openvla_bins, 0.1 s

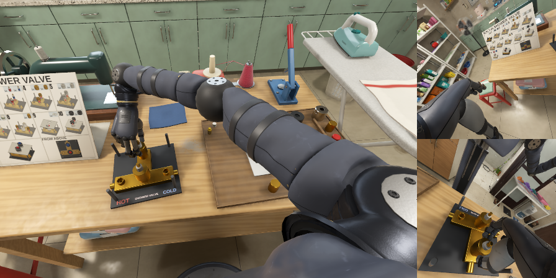R -230 23 640, 0 65 76, -5 76 -65, 42, tips 15 18 124, 24 75 125, 6 75 126, -10 40 66, -22 39 59. L -524 258 150, 0 64 76, 65 58 -49, 96, tips 15 12 123, 21 -106 124, 4 -106 125, -13 -107 122, -28 -104 102. Base. Head -30 50. Camera 594, 0 -64 -77

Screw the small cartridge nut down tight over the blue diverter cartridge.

128 128 128 128 128 128 112 128 128 128 128 128 128 128 128 128 128 128 128 128 128 128 128 128 128 128 128 128 255 128 128 128 128 128 128 128 128 128 128 128 128 128 128 128 128 128 128 128 128
